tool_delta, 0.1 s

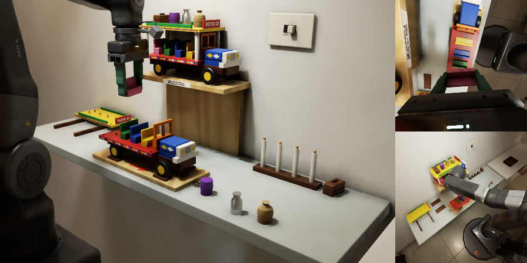R -170 221 1012, 0 100 0, -43 0 -90, 60. Base. Camera 1222, 0 32 95, 100 -1 0

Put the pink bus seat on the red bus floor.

R467490520500499520490 B500500500
